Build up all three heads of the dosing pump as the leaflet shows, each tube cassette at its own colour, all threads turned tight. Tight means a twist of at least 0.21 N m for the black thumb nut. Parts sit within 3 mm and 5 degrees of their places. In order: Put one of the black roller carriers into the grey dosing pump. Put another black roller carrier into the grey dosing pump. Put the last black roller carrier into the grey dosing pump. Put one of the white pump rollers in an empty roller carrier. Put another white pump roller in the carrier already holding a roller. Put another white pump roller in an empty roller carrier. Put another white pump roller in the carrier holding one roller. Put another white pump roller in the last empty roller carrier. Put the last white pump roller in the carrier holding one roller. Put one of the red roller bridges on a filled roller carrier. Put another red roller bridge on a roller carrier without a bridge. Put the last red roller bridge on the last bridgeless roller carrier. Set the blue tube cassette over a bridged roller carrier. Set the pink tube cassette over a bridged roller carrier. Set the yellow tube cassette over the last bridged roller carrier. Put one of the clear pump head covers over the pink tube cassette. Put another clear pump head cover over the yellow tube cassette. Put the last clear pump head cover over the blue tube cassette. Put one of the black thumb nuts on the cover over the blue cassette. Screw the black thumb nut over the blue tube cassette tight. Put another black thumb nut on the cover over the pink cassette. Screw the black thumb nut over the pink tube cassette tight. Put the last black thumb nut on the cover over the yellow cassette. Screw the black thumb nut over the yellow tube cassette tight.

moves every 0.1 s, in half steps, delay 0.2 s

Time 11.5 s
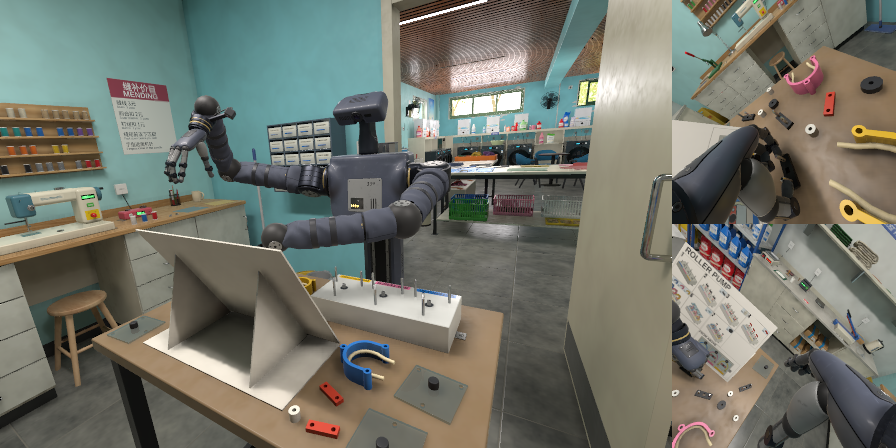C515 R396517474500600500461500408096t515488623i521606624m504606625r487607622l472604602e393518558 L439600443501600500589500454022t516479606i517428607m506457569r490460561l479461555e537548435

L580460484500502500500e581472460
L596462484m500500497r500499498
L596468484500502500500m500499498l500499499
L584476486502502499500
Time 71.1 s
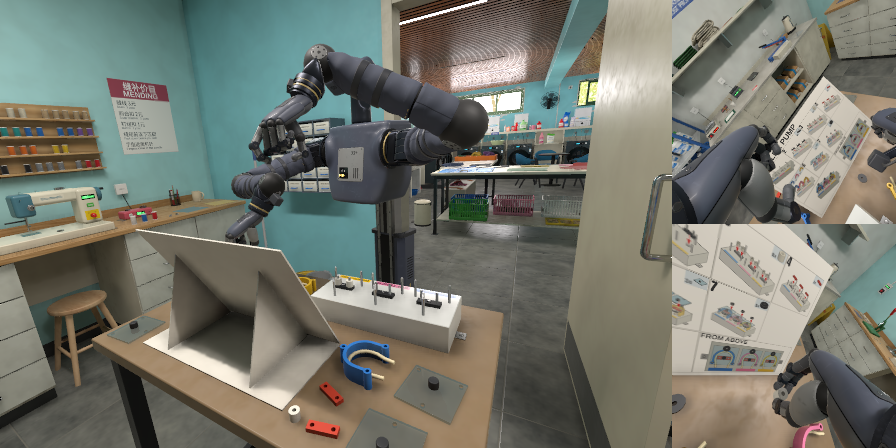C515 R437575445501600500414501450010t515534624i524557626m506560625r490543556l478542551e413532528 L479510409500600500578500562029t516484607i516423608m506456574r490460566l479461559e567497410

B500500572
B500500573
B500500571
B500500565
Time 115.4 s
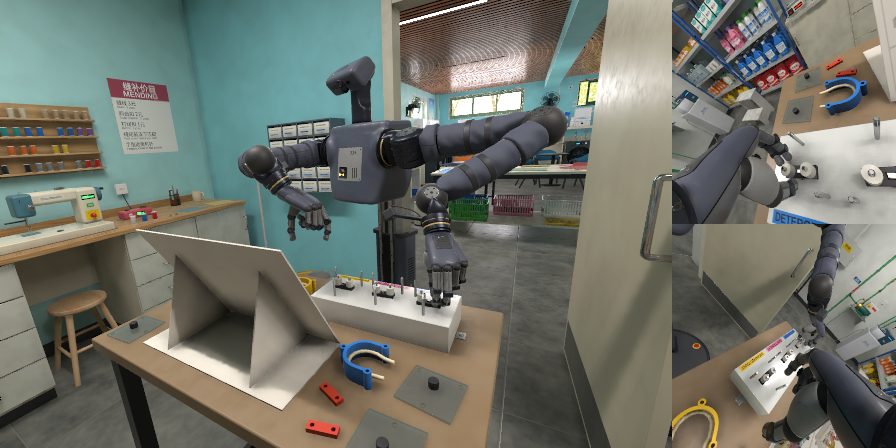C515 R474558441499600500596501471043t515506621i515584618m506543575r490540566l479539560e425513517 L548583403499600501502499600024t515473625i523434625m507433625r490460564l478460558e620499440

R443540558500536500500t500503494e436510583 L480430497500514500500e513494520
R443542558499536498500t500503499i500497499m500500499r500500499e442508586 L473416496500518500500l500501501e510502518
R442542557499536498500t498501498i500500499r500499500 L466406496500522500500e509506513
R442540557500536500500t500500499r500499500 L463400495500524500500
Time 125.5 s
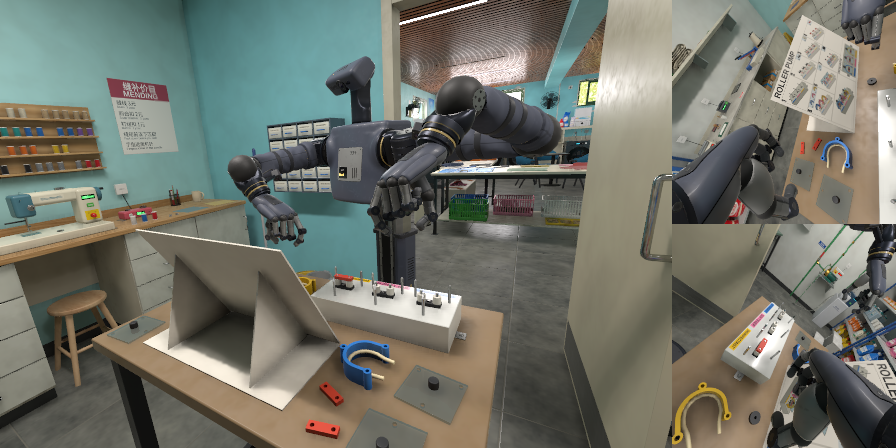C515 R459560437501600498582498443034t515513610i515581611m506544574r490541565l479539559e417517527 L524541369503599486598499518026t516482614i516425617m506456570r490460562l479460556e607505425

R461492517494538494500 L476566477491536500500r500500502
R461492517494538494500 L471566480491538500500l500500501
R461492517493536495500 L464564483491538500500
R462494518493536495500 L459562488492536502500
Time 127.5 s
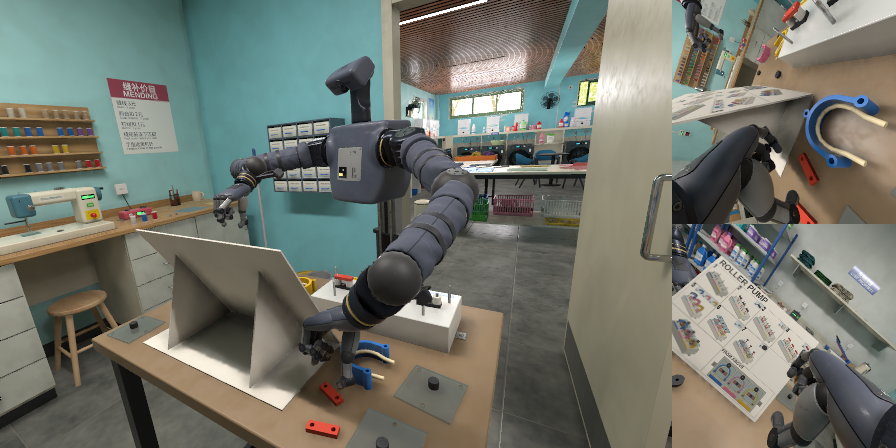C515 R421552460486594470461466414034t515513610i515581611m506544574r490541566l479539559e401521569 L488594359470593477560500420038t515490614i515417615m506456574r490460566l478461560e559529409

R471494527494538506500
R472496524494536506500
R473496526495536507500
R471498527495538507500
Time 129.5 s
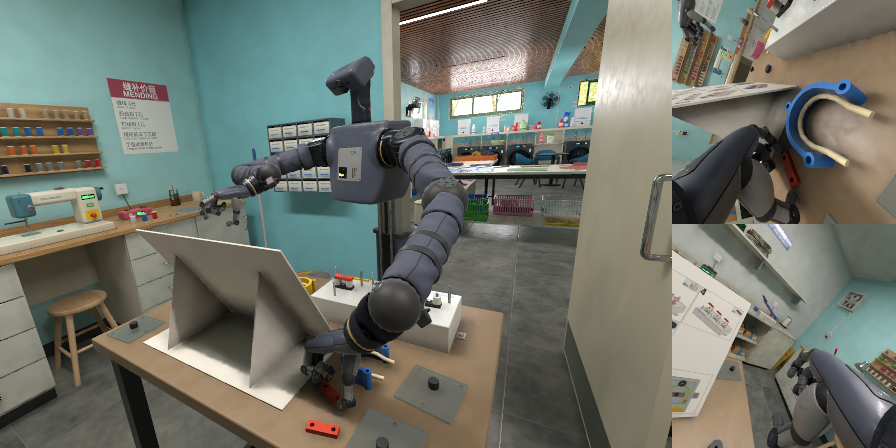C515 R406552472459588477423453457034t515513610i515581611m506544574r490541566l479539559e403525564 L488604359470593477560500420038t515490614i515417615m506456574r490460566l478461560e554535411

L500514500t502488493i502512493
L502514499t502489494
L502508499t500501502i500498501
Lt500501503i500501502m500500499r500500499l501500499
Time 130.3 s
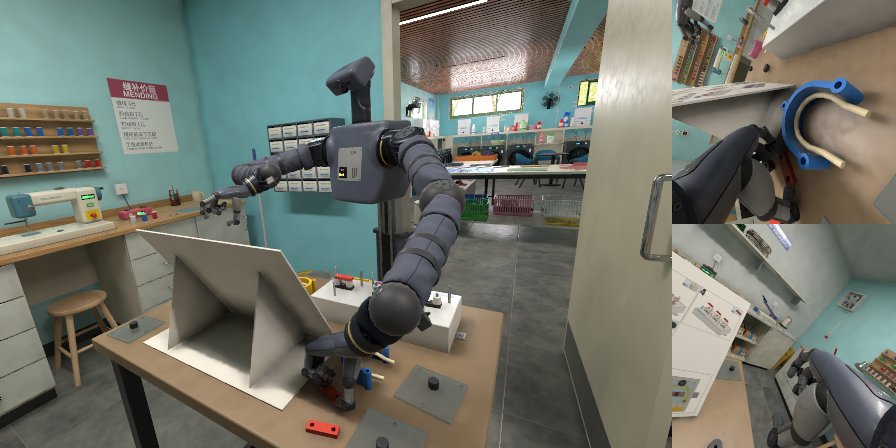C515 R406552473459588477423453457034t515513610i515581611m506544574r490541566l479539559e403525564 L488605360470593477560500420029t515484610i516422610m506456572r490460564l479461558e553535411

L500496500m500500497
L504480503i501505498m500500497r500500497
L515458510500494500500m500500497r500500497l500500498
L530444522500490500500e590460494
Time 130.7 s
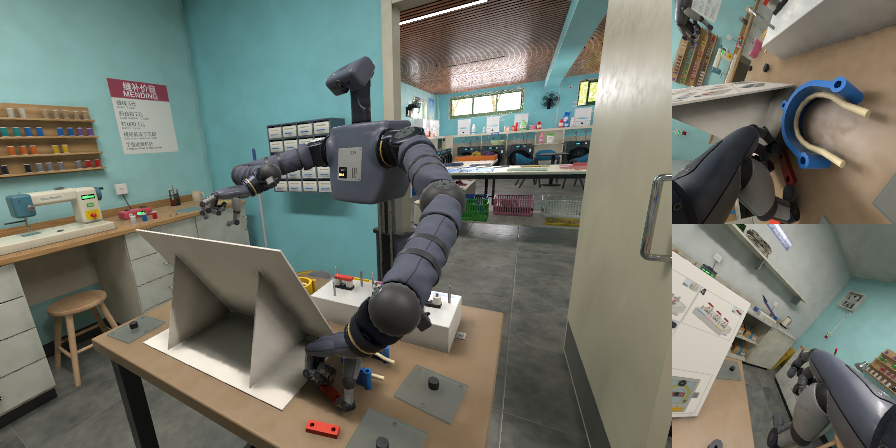C515 R406552472459588477423453457034t515513610i515581611m506544574r490541566l479539559e403525564 L488605360471593477560500420029t515484609i516423609m506456569r490460561l479461555e555535411

L552438540500488500500t501493497i501506498m500500497r500499497l500499498
L566438555501486502500
L576444561501484502500m500500497l500499499
L579450566501484502500
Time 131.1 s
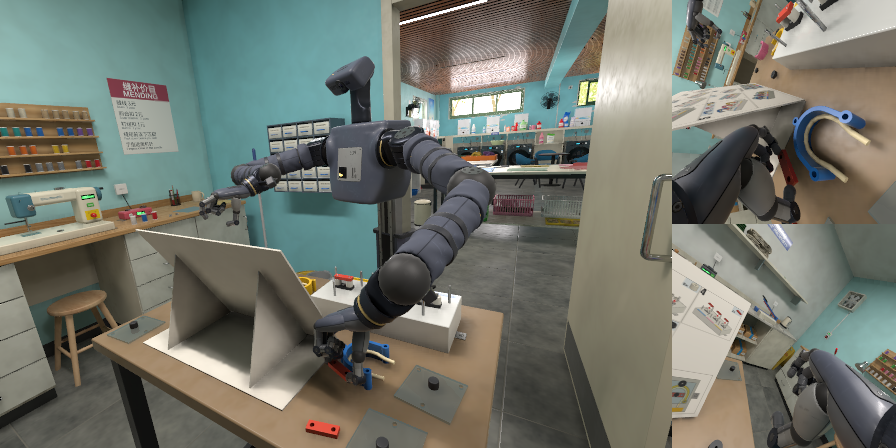C515 R406552472459588477423453457034t515513610i515581611m506544574r490541566l479539559e403525564 L496593366473593475566499425029t516484609i516424608m506456565r491460558l479460552e578525412

L580454568503484501500t500494498m500499498r499499499l500499499
L582454567502484499500
L581454565500484500500
L581458565501484502500r500498499
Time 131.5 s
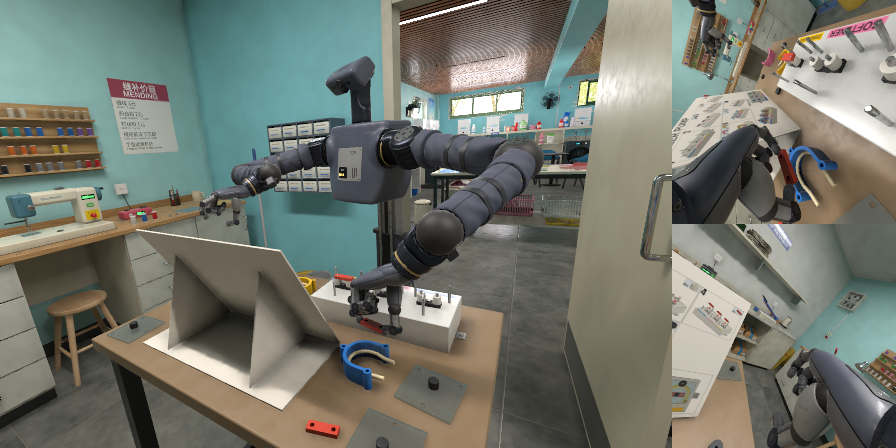C515 R406552472459588477423453457034t515513610i515581611m506544574r490541566l479539559e403525564 L513583379476593472575499434029t516484608i516424608m506456563r490459557l479459551e602510422

L584462566503486501500e571426575
L584468566502486499500
L575482562500486500500
L564498551500488500500
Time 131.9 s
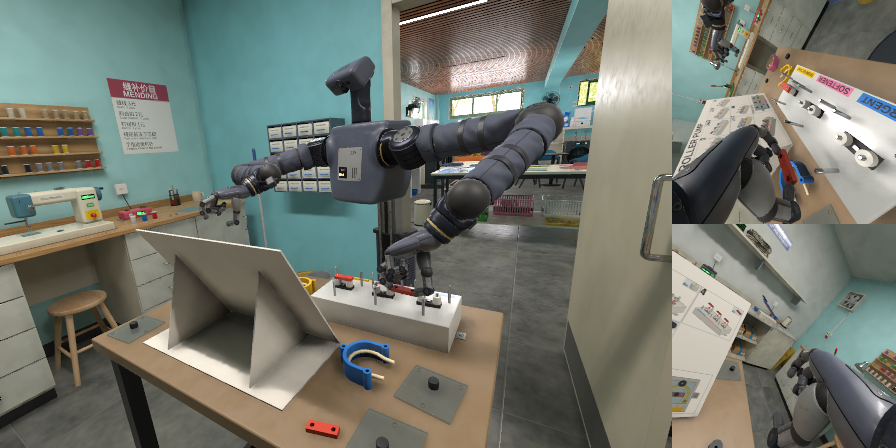C515 R406552472459588477423453457034t515513610i515581611m506544574r490541566l479539559e403525564 L533573395480593469583499444029t516483607i516423608m506455562r490457556l479459551e617493438

R500500500 L543516533502492499500
L522526515502494499500
L506520503
hold
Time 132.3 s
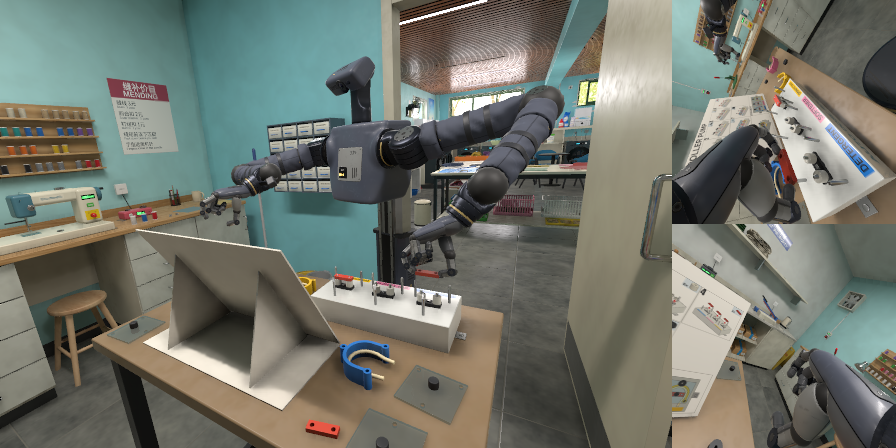C515 R406552473459588477423453457034t515513610i515581611m506544574r490541566l479539559e403525564 L543575403482593467587499450029t516483607i516423608m506455562r490457556l479459551e623488447

hold
L501498502
hold
hold
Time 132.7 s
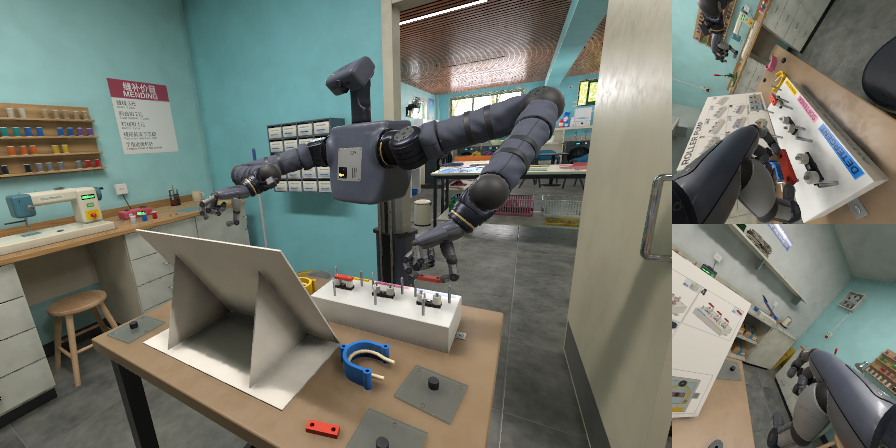C515 R406552472459588477423453457034t515513610i515581611m506544574r490541566l479539559e403525564 L543576403482593467587499451029t516483607i516423608m506455562r490457556l479459551e623488447

L498512496
L495522496500502500500
L496524497
L498522501
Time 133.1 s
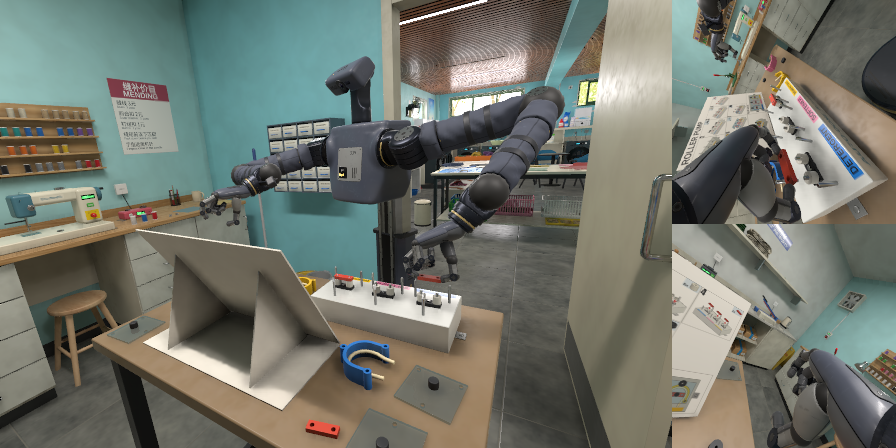C515 R406552472459588477423453457034t515513610i515581611m506544574r490541566l479539559e403525564 L543578403482593468587499450029t516483607i516423608m506455562r490457556l479459551e622490445

L500518500
L500514500
L500510500
L501510502
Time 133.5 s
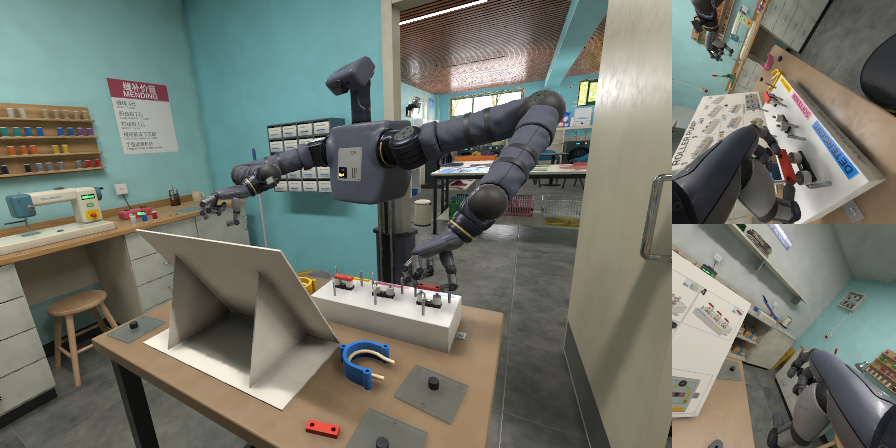C515 R406552472459588477423453457034t515513610i515581611m506544574r490541566l479539559e403525564 L543583403482593468587499450029t516483607i516423608m506455562r490457556l479459551e621492443

hold
L500502500
hold
hold
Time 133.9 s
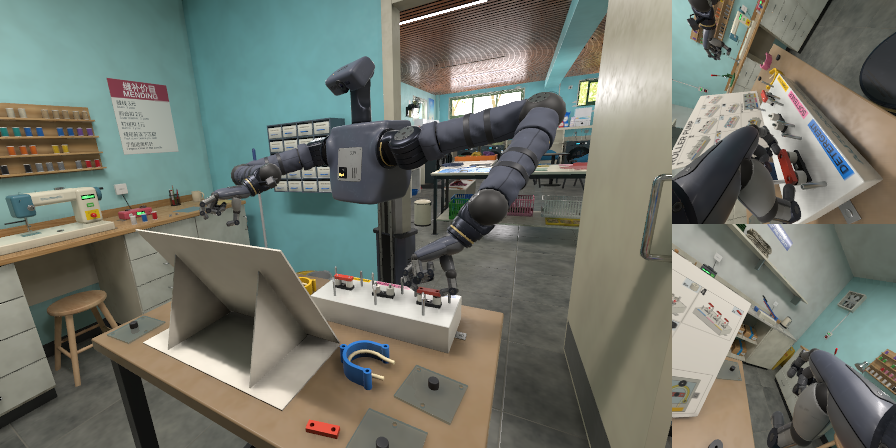C515 R406552472459588477423453457034t515513610i515581611m506544574r490541566l479539559e403525564 L543584403482593468587499450029t516483607i516423608m506455562r490457556l479459551e621492443

L499502503500504500500
L499504503500508500500
L500504500500508500500
Lt499496499i501505499
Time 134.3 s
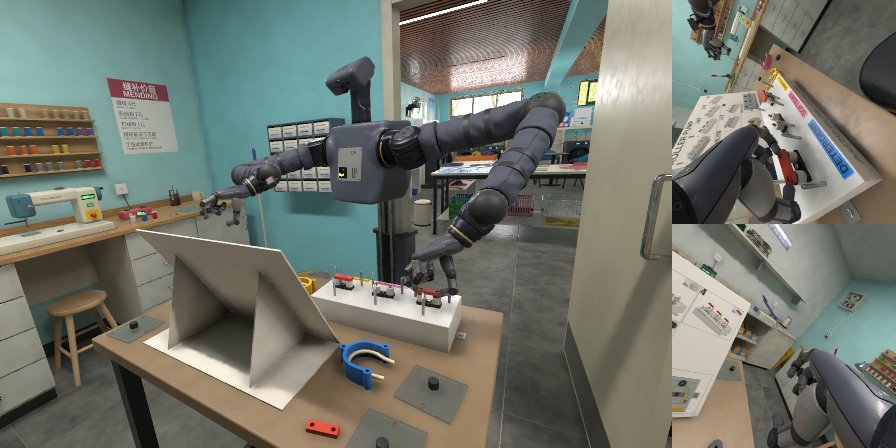C515 R406552472459588477423453457034t515513610i515581611m506544574r490541566l479539559e403525564 L543584403481593468586499448029t516483607i516423608m506455562r490457556l479459551e621493442

Lt499499500i500502500
L501498502t500501500i500499500
L501494502t500502500i499498500
L500488500
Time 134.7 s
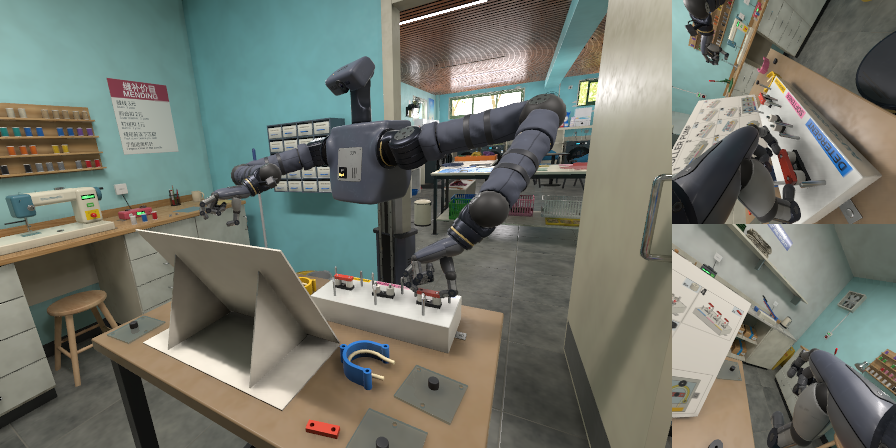C515 R406552472459588477423453457034t515513610i515581611m506544574r490541566l479539559e403525564 L543585403481593469584499446030t516484608i516423608m506455562r490457556l479459551e621493442

L500478500502500499500t500503502i500498502
L498466501505500497500t499505507i499494510m500501502r500501502l500501502
L498446505512500493500t499506509i500496509m500501506r500501504l500501503
L497430511518500488500i499496507m500500507
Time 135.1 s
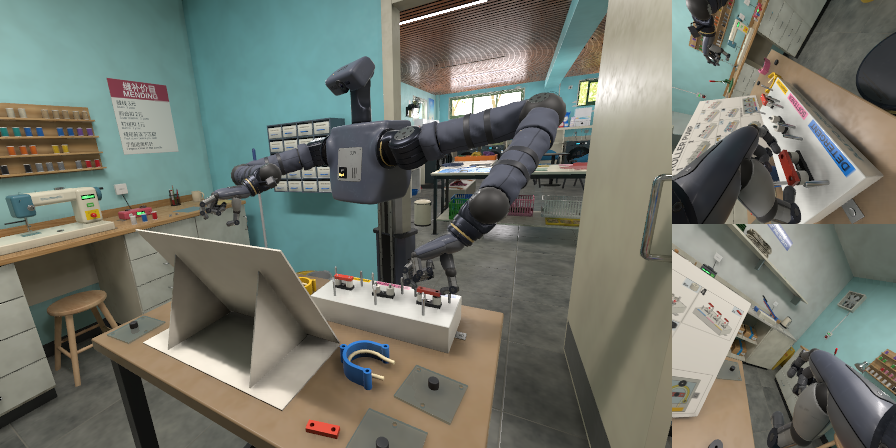C515 R406552472459588477423453457034t515513610i515581611m506544574r490541566l479539559e403525564 L543581403481593469584499446034t516486609i516420610m506455562r490457556l479459551e621491444

L495420528525500484500i500499502m500499507r500501506l501501505
L493420545529498482500m500500506
L491434555527498483500r500500504l500500503e494470506
L494452556522500486500m500501503r500500502l500500502
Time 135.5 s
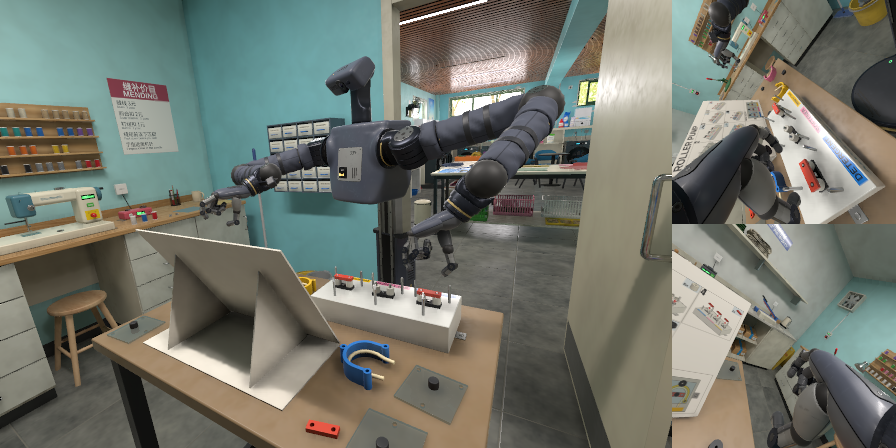C515 R406552472459588477423453457034t515513610i515581611m506544574r490541566l479539559e403525564 L542566408490598484584500446041t515492617i515415619m506456570r490459562l479460556e621486445

L494468544518500490500r500500502l500500502
L497480531512500493500
L500490516r500501501
hold
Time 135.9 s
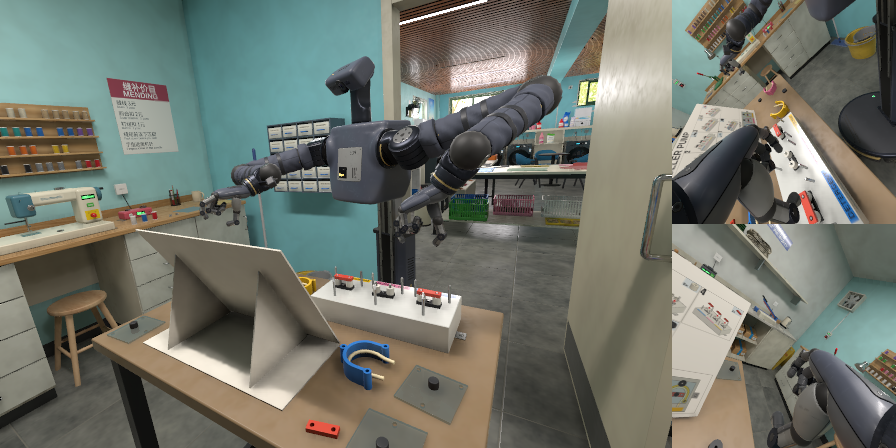C515 R406552472459588477423453457034t515513610i515581611m506544574r490541566l479539559e403525564 L541556420500600499584499446041t515492617i515415619m506457574r490459565l479461559e620482446

hold
hold
B500500497
B500500488
L498500501 B500500475
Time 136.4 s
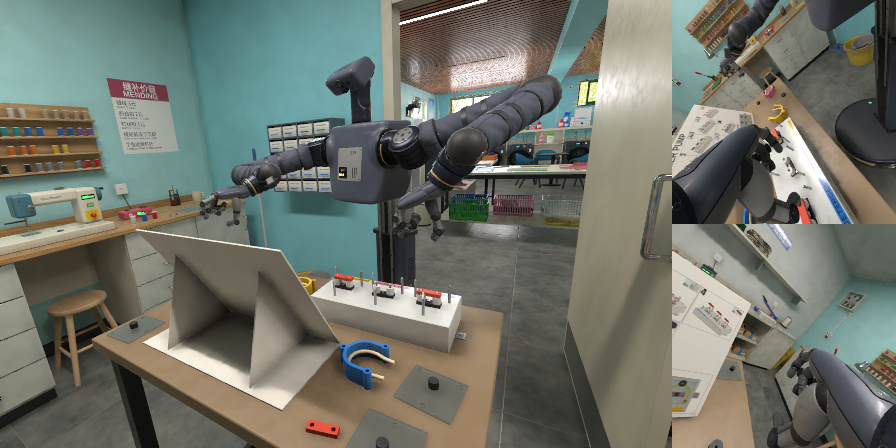C515 R406552472459588477423453457034t515513610i515581611m506544574r490541566l479539559e403525564 L542556420501600500584499446041t515492617i515415619m506457574r490460566l479461559e620482446

B500500462
R497500504 L496498500 B500500450
R497500504 L496498500 B500500441
R497500504 B500500433
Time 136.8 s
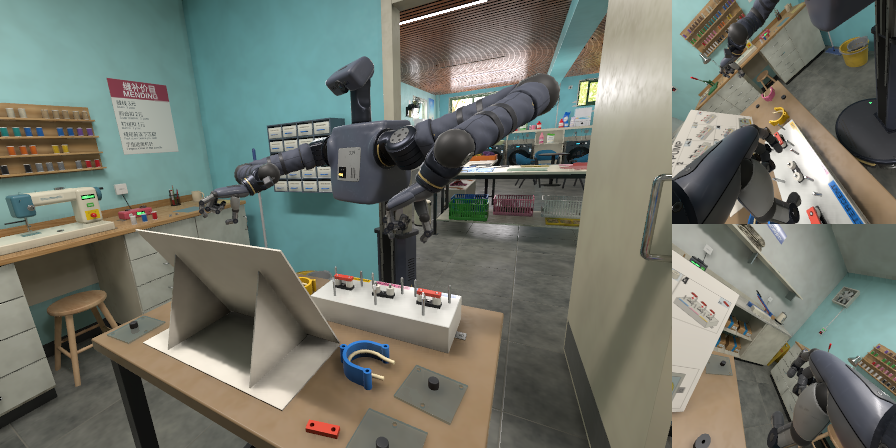C515 R401552483457588481420453463034t515513610i515581611m506544574r490541566l479539559e406525577 L531556420500600500579500439041t515492617i515415619m506457574r490460566l479461559e610482438

L499500503 B500500428
R501500502500502500500 B500500424
B500500423
L500500500 B500500424
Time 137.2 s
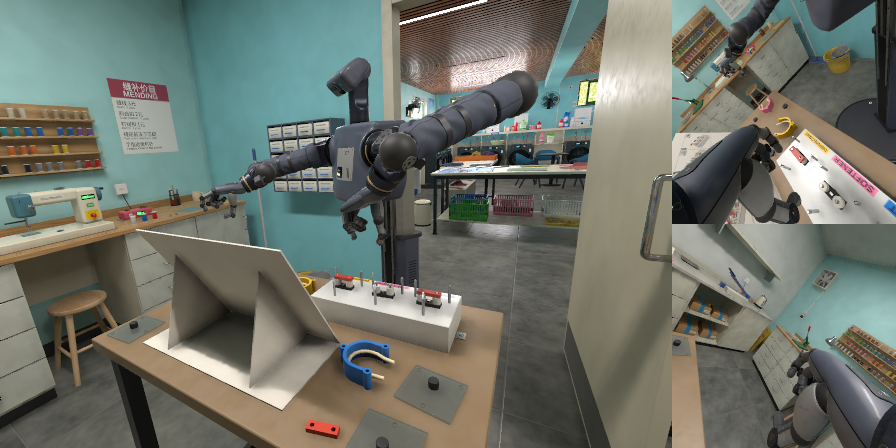C515 R391552512454588490414453480034t515513610i515581611m506544574r490541566l479539559e416525603 L506556423501600500566499424041t515492617i515415619m506457574r490460566l479461559e585482424

B500500427
B500500433
B500500441
B500500451
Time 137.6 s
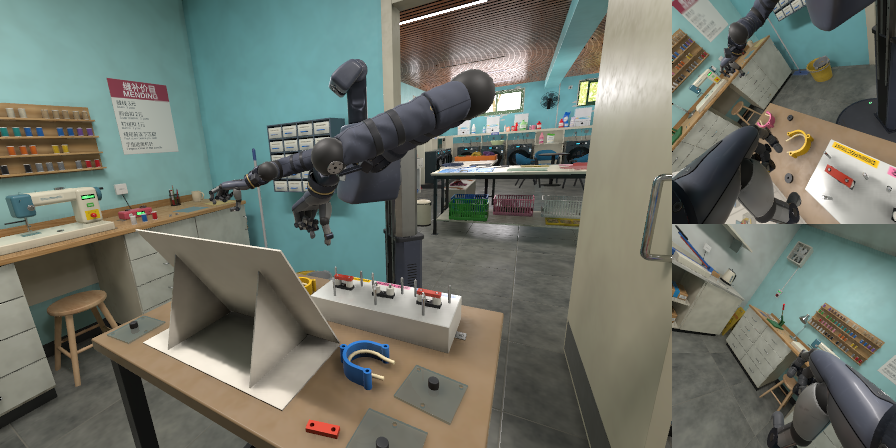C515 R387552544453588501412453501034t515513610i515581611m506544574r490541566l479539559e431525627 L479556432501600500547499412041t515492617i515415619m506457574r490460566l479461559e558482415

B500500462
R501500497 L502500499 B500500475
L504500498 B500500488
R500498496500498500500 B496500501
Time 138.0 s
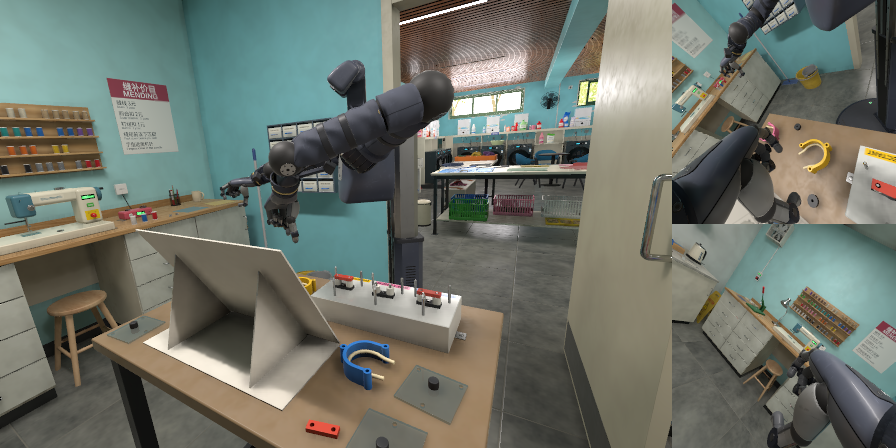C515 R389552565454588507413453513034t515513610i515581611m506544574r490541566l479539559e442525638 L464556440501600499534499406041t515492617i515415619m506457574r490460566l479461559e542482413

B486500514
B474499526
L511498499 B462499538
R512494498 L514496497 B452498546
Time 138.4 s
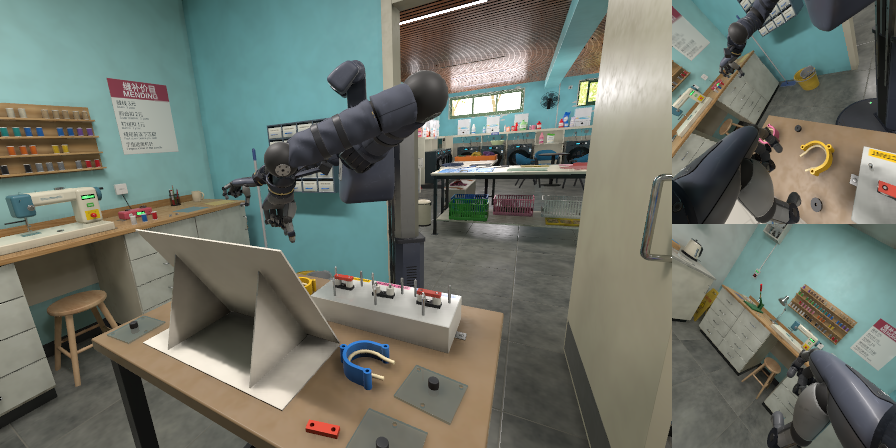C515 R391553562454589506412454511034t515513610i515581611m506544574r490541566l479539559e445525636 L469556439501600499536499407041t515492617i515415619m506457574r490460566l479461559e553482413

R508496498 B444497554
B439497559
B435496560
B435496561
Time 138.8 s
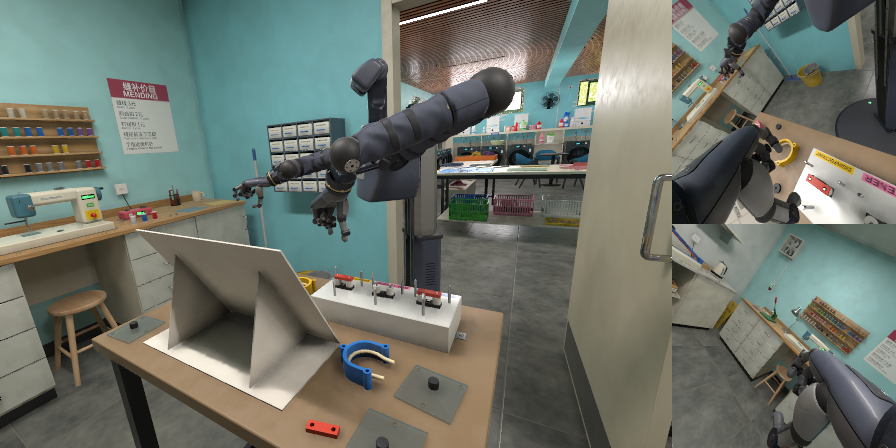C515 R416552540453588498412453496034t515513610i515581611m506544574r490541566l479539559e454525623 L513556432501600500551499414041t515492617i515415619m506457574r490460566l479461559e596482421

B438496559
B443497553
B449498546
B459498538
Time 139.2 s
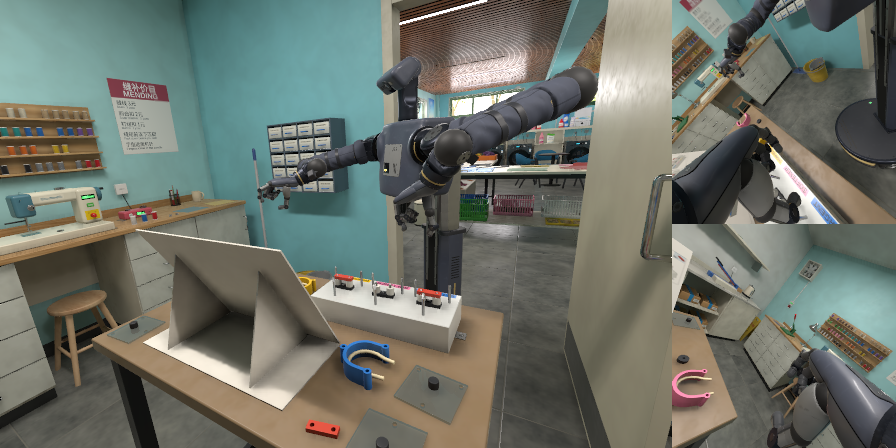C515 R442552524454588491414453482034t515513610i515581611m506544574r490541566l479539559e468525611 L556556433500600500564500423041t515492617i515415619m506457574r490460566l479461559e643482437

B470499528
L493502499 B483499516
R491504500 L490502499
B499500501
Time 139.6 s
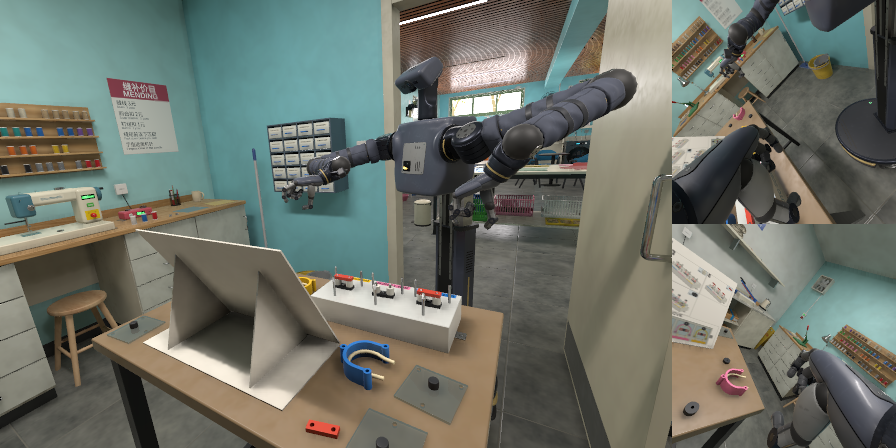C515 R461551517455588486416453473034t515513610i515581611m506544574r490541566l479539559e476525606 L583556438500600500572500430041t515492617i515415619m506457574r490460566l479461559e666482448

R493504499 B499500502
B498500504
B497500505
B496500505
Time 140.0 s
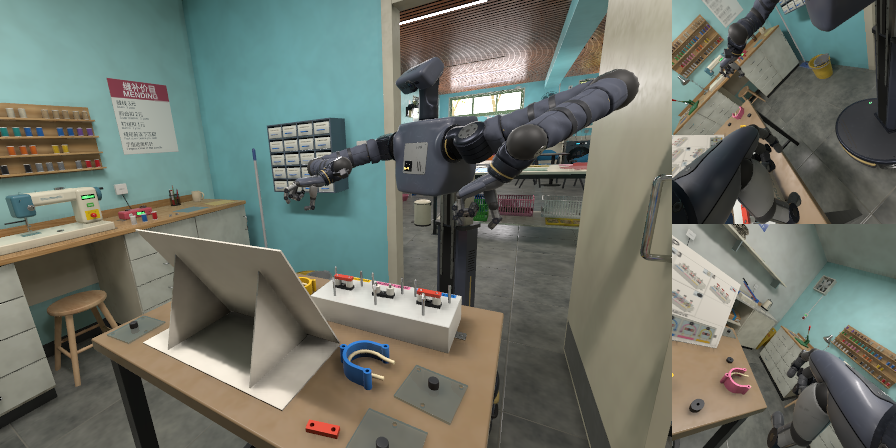C515 R460552516456588486416453473034t515513610i515581611m506544574r490541566l479539559e476525606 L583556438501600500572499431041t515492617i515415619m506457574r490460566l479461559e666482449

B495500505
B494500506
B493500507
B492500507
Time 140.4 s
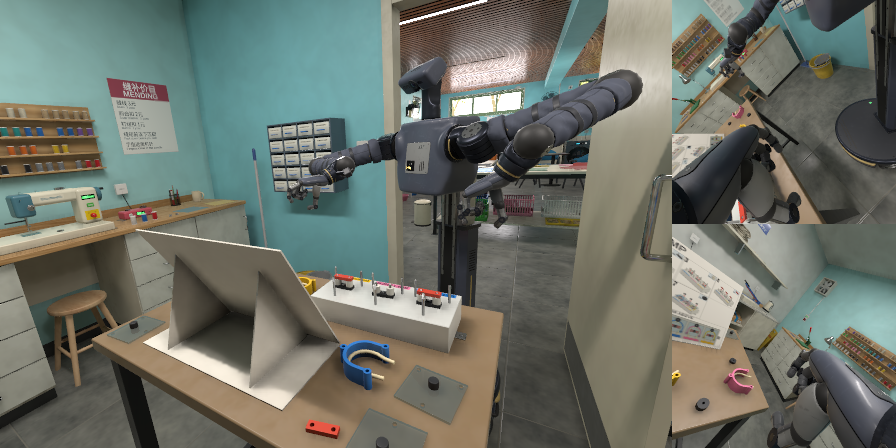C515 R463552515456588485416453471034t515513610i515581611m506544574r490541566l479539559e477525605 L587556439501600500573499432041t515492617i515415619m506457574r490460566l479461559e670482451

B492500508
B491500508
B491500509
B490500509
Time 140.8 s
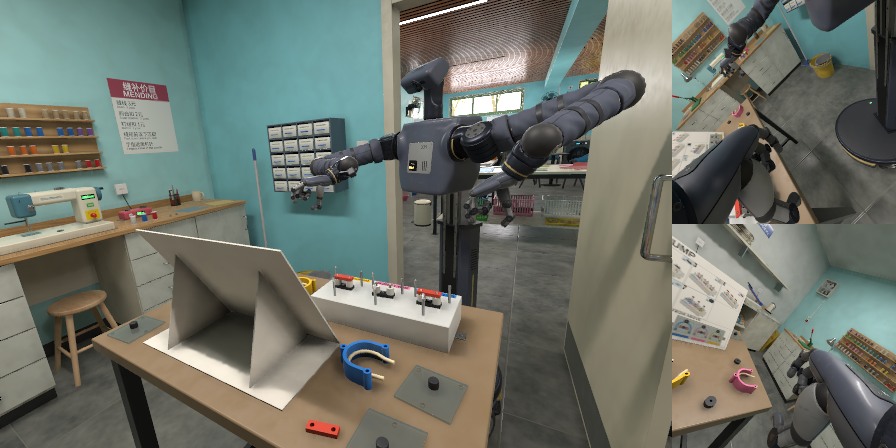C515 R468552514456588484417453470034t515513610i515581611m506544574r490541566l479539559e479525604 L593556440500600500575499433041t515492617i515415619m506457574r490460566l479461559e676482454

B490499510
B489499510
B489499510
B489500509
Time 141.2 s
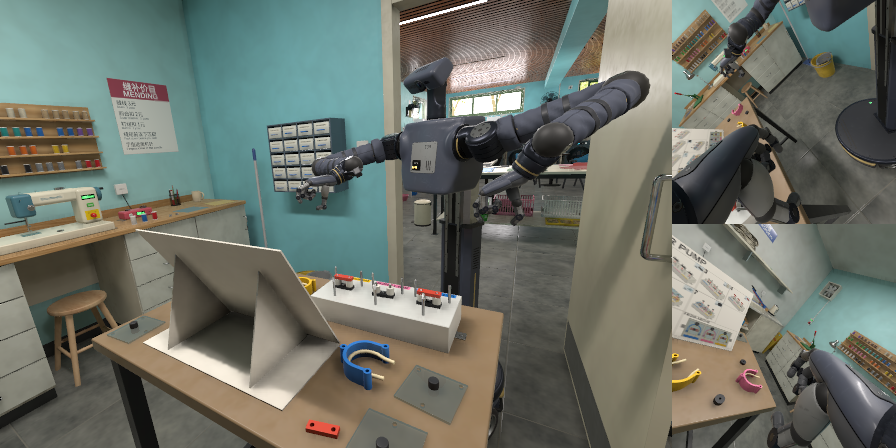C515 R473552512456588483418453467034t515513610i515581611m506544574r490541566l479539559e482525603 L601556443501600500577499436041t515492617i515415619m506457574r490460566l479461559e683482459

B489500509
B489499510
L500500500 B489499511
B490499510
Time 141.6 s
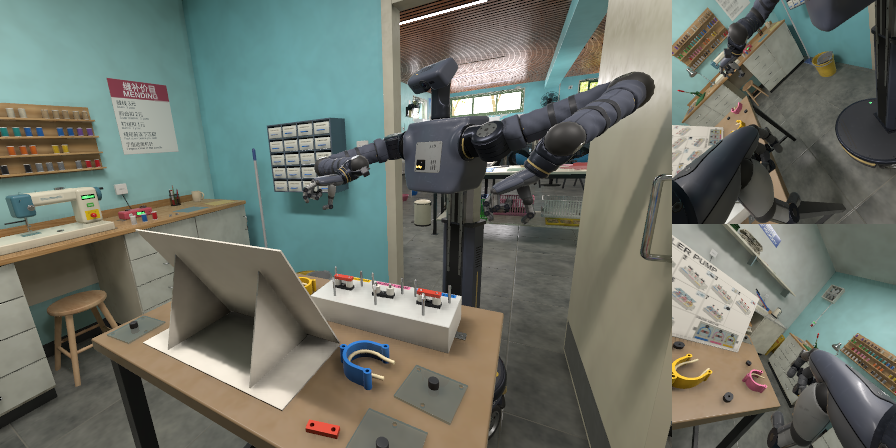C515 R479552510457588481419453464034t515513610i515581611m506544574r490541566l479539559e485525601 L609556445501600500579499438041t515492617i515415619m506457574r490460566l479461559e690482464

B490500509
B490500509
B490500509
B491500509
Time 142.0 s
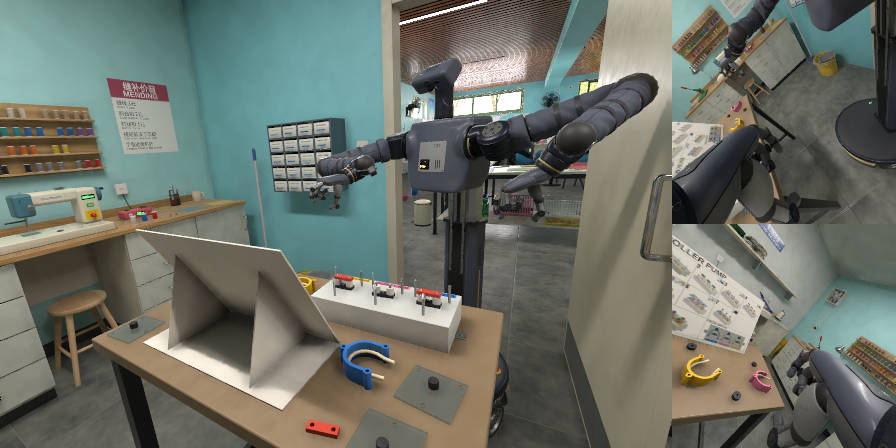C515 R484552509457588480420453462034t515513610i515581611m506544574r490541566l479539559e488525600 L615556447501600500580499440041t515492617i515415619m506457574r490460566l479461559e697482468

B492500508
B493500507
B493500507
B494500507
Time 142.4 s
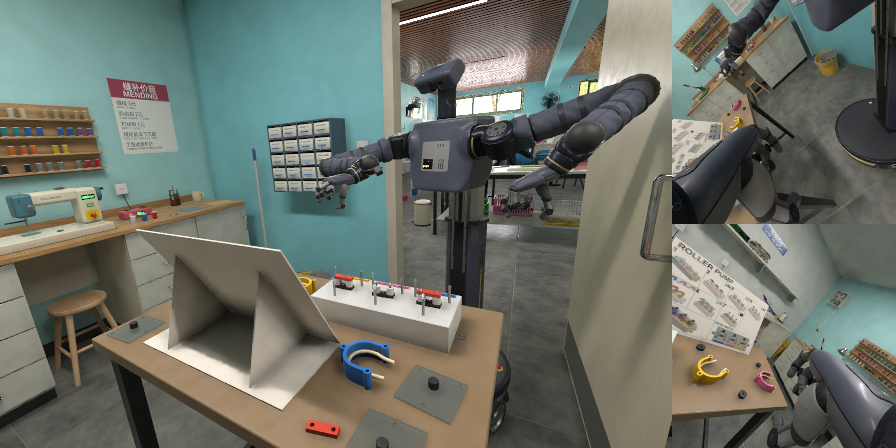C515 R489552508458588479421453460034t515513610i515581611m506544574r490541566l479539559e490525599 L622556450501600500582499442041t515492617i515415619m506457574r490460566l479461559e702482473

B494500506
B495500505
B496500504
B498500503
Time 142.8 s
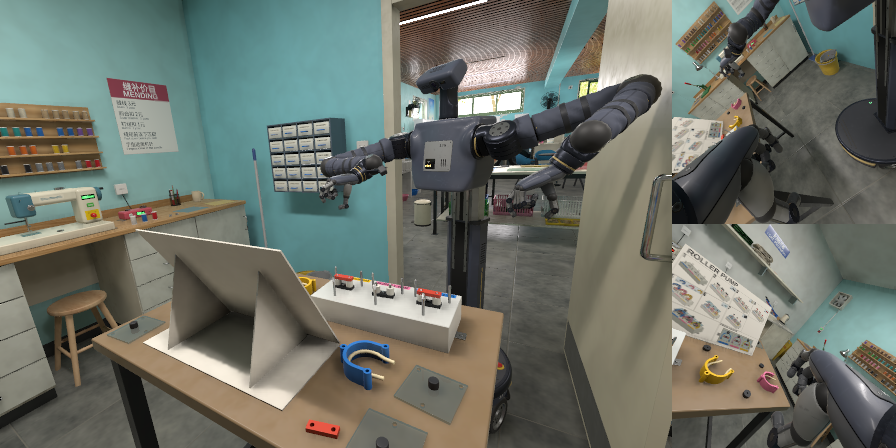C515 R492552507458588478422453459034t515513610i515581611m506544574r490541566l479539559e492525599 L626556451501600500583499444041t515492617i515415619m506457574r490460566l479461559e706482476

B498500502
hold
hold
hold
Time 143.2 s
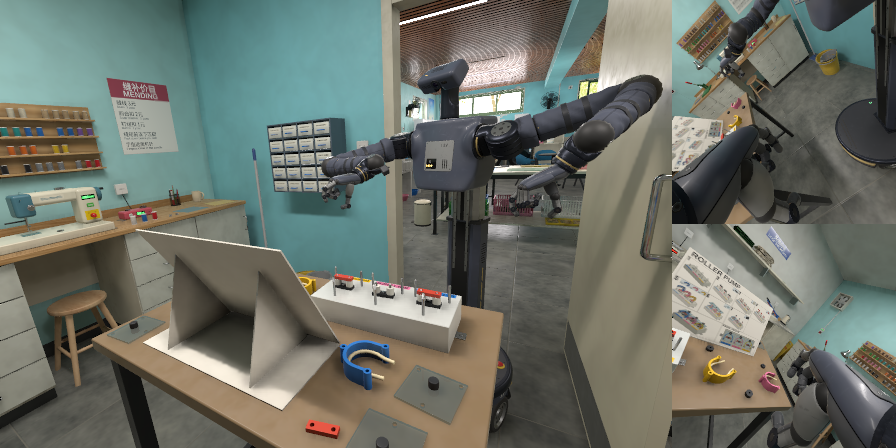C515 R493552507459588478422453458034t515513610i515581611m506544574r490541566l479539559e492525598 L627556452501600500583499444041t515492617i515415619m506457574r490460566l479461559e707482477

hold
hold
hold
hold
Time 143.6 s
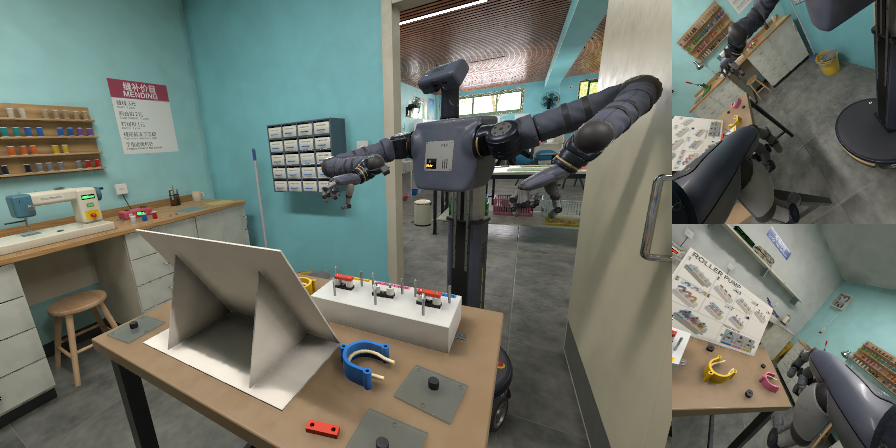C515 R493552507459588478422453458034t515513610i515581611m506544574r490541566l479539559e492525598 L627556452501600500583499444041t515492617i515415619m506457574r490460566l479461559e707482477

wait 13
B504500500
B513500499
B524500498
B535500498
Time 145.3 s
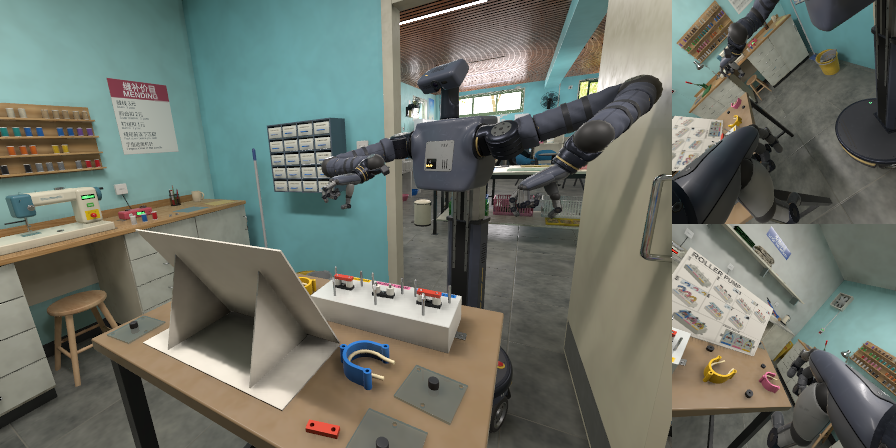C515 R493551507458588478422453459034t515513610i515581611m506544574r490541566l479539559e490525597 L627556452500600500583500444041t515492617i515415619m506457574r490460566l479461559e705482475

B545500497
B553500496
B559500495
B564500495
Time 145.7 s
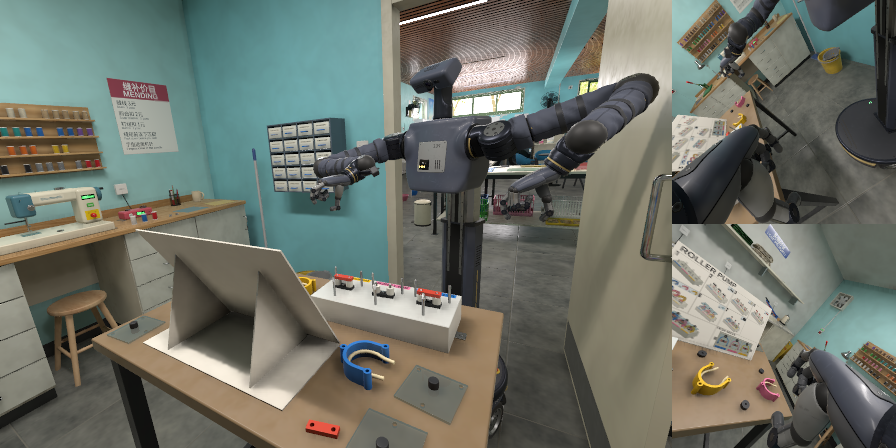C515 R476552496458588479422453459034t515513610i515581611m506544574r490541566l479539559e476525588 L610556439500600500582500443041t515492617i515415619m506457574r490460566l479461559e689482463

B567500494
B567500494
B564500493
B560500494
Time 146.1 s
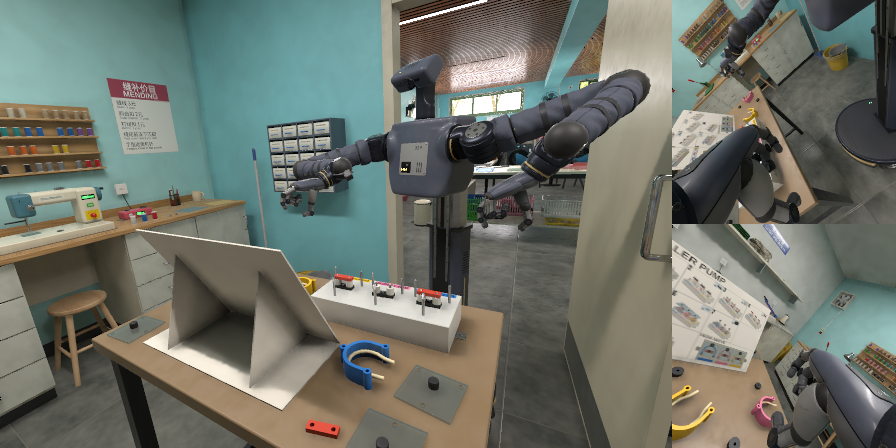C515 R456552483458588479421453460034t515513610i515581611m506544574r490541566l479539559e454525573 L588556424501600500582499442041t515492617i515415619m506457574r490460566l479461559e665482445

B554500494
B547500495
B537500496
B526500498
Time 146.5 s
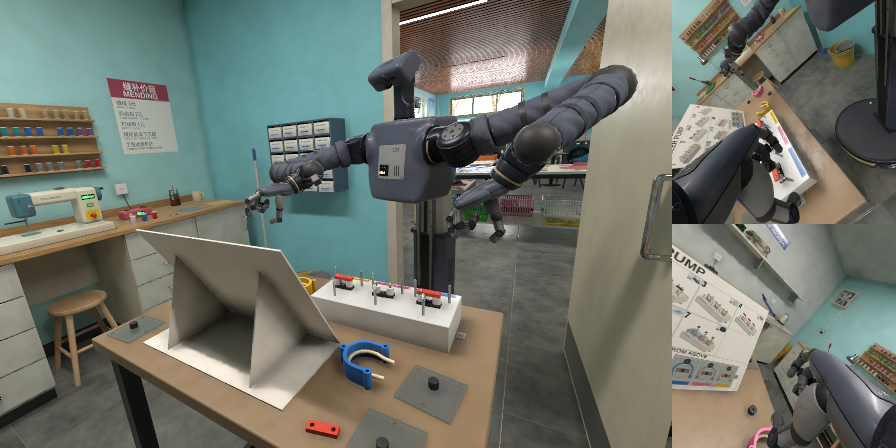C515 R432552469458588480420453462034t515513610i515581611m506544574r490541566l479539559e436525561 L564556408501600500580499441041t515492617i515415619m506457574r490460566l479461559e645482429

B514500499
hold
hold
hold
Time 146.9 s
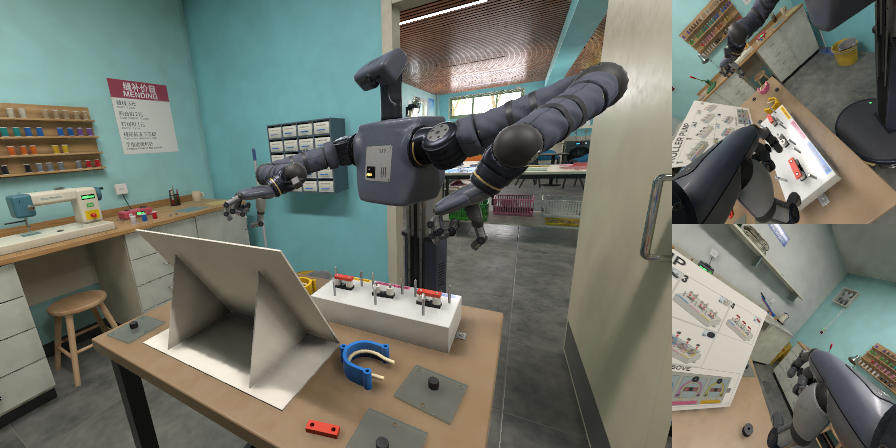C515 R426552466458588480420453462034t515513610i515581611m506544574r490541566l479539559e430525557 L557556404501600500580499440041t515492617i515415619m506457574r490460566l479461559e638482425

hold
hold
hold
hold
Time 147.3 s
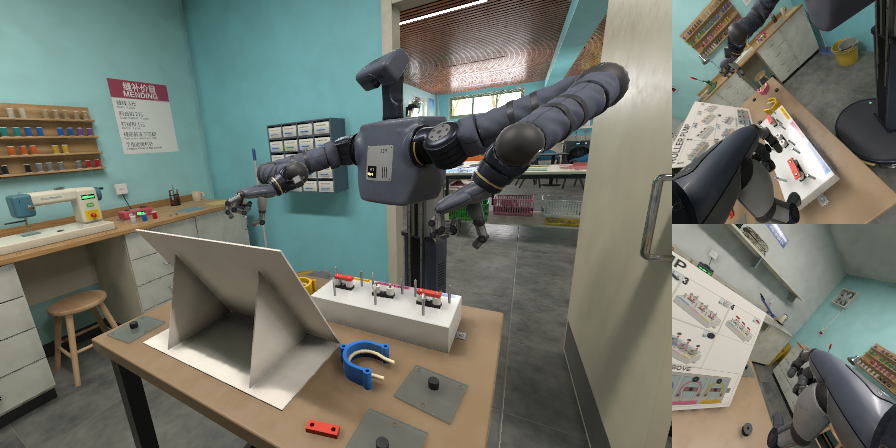C515 R426552466457588480420453462034t515513610i515581611m506544574r490541566l479539559e430525557 L558556404501600500580499440041t515492617i515415619m506457574r490460566l479461559e638482425

hold
R501490502t501507497i501493497 L489490497501494502500
R500480500t502512497i502488497 L472482490503486505500
R497468499 L451484481505478509500
